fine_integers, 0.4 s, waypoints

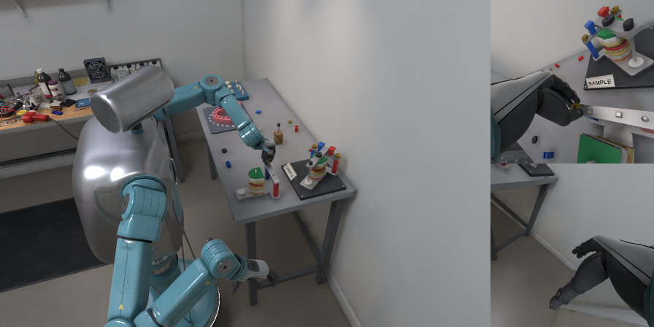R 318 -396 111, -9 0 -100, 100 0 -9, 96, tips 15 -12 123, 21 106 124, 4 106 125. L 542 115 118, 0 0 -100, -74 -67 0, 11, tips 17 -34 123, 24 -59 125, 6 -62 125. Base. Camera 200 -837 963, 19 74 -65, 96 -28 -4
31782,-39551,11134,-21733,-21760,937,9600,1503,-1201,12308,2122,10562,12426,404,10632,12533,54182,11455,11812,-28728,12685,-73,1147,1721,-3399,12325,2379,-5935,12453,574,-6159,12491,0,0,0

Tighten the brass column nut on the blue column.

31769,-39495,11155,-21737,-21761,941,9600,1500,-1198,12308,2123,10560,12426,403,10630,12534,54075,11703,11821,-21612,22828,60,0,1513,-4563,11937,2264,-5550,12351,606,-5365,12200,10,6,1
